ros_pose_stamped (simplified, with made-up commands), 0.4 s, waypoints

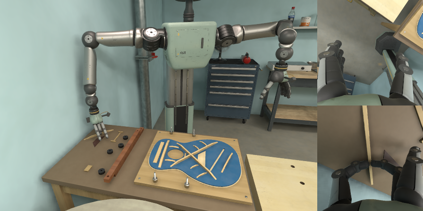R 121 -616 9, 11 5 -99, 90 42 12, 1, tips 0 -11 129, 23 93 137, 0 8 130, -23 96 135. L 371 413 276, -1 1 -100, 0 -100 -1, 126, tips 0 76 145, 23 -74 147, 0 -74 147, -23 -74 147. Base. Camera 1226 -391 670, -90 15 -41, 17 98 -3
right_pose: {position: {x: 0.1210, y: -0.6161, z: 0.0087}, orientation: {x: 0.538, y: 0.841, z: 0.052, w: 0.031}}
right_gripper: {position: 0.0014}
right_thumb: {thumb_x: 0.0000, thumb_y: -0.0106, thumb_z: 0.1285}
right_index: {index_x: 0.0230, index_y: 0.0933, index_z: 0.1370}
right_middle: {middle_x: 0.0000, middle_y: 0.0085, middle_z: 0.1301}
right_ring: {ring_x: -0.0230, ring_y: 0.0958, ring_z: 0.1349}
left_pose: {position: {x: 0.3708, y: 0.4130, z: 0.2763}, orientation: {x: -1.000, y: 0.000, z: 0.004, w: 0.004}}
left_gripper: {position: 0.1261}
left_thumb: {thumb_x: 0.0000, thumb_y: 0.0757, thumb_z: 0.1449}
left_index: {index_x: 0.0230, index_y: -0.0741, index_z: 0.1465}
left_middle: {middle_x: 0.0000, middle_y: -0.0741, middle_z: 0.1465}
left_ring: {ring_x: -0.0230, ring_y: -0.0741, ring_z: 0.1465}
base: {forward: 0.0000, left: 0.0000, turn_left: 0.000}

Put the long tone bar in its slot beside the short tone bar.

right_pose: {position: {x: 0.1221, y: -0.6140, z: 0.0153}, orientation: {x: 0.538, y: 0.841, z: 0.052, w: 0.031}}
right_gripper: {position: 0.0000}
right_thumb: {thumb_x: 0.0000, thumb_y: -0.0080, thumb_z: 0.1270}
right_index: {index_x: 0.0230, index_y: 0.0904, index_z: 0.1387}
right_middle: {middle_x: 0.0000, middle_y: 0.0029, middle_z: 0.1276}
right_ring: {ring_x: -0.0230, ring_y: 0.0881, ring_z: 0.1402}
left_pose: {position: {x: 0.3708, y: 0.4130, z: 0.2763}, orientation: {x: -1.000, y: 0.000, z: 0.001, w: 0.001}}
base: {forward: -0.0004, left: -0.0001, turn_left: 0.000}
